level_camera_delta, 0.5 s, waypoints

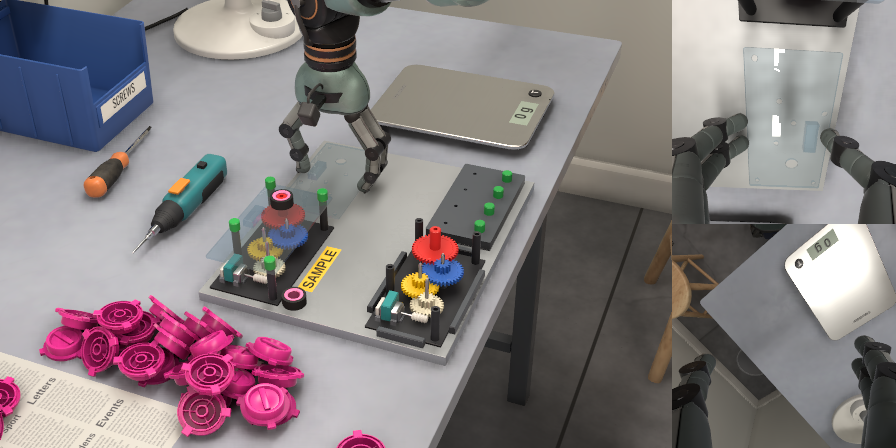R 213 519 1384, 0 100 0, -83 0 -55, 126, tips 0 -75 146, 12 74 147, -12 74 147. L -28 706 1084, 0 100 0, -92 0 40, 68, tips 0 44 145, 12 -42 147, -12 -41 146. Base. Camera 735, -2 59 81, 100 4 0

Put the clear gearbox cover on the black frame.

R500500500500500500500 L500500500500500500478t500497501i500509500m500506500 B500500500
